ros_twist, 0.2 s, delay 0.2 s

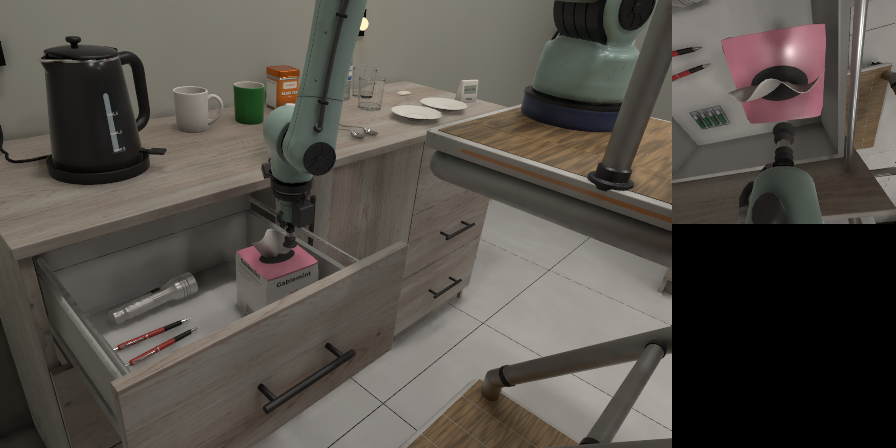R 512 373 169, 0 0 -100, 0 -100 0, 40. Camera -45 849 602, 61 -64 -47, -70 -71 7

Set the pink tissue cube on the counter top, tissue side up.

twist: {linear: {x: 0.000, y: -0.001, z: -0.080}, angular: {x: 0.00, y: 0.00, z: 0.00}}
gripper: {position: 0.040}
